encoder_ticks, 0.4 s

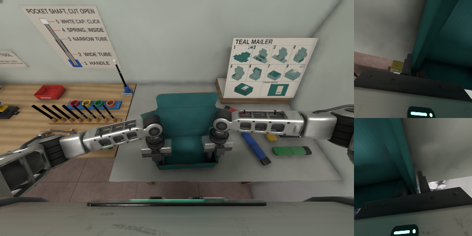R joints 58 43 -98 109 76 -79 65, 266 -160 794, -34 -2 -94, 7 -100 0, 26. L joints 38 29 -77 108 63 -94 77, 246 75 794, -34 -2 -94, 5 -100 0, 9. Torso joints 463. Base. Head 0 55. Camera 113 0 1325, 57 0 -82, 0 -100 0
2711,2534,932,3292,2909,1148,2791,26,2485,2381,1173,3272,2768,981,2922,9,463,0,0,2048,2047,2674

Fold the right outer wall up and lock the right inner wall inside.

2736,2552,951,3337,2935,1115,2809,26,2488,2382,1176,3280,2772,975,2926,28,463,0,0,2048,2046,2673
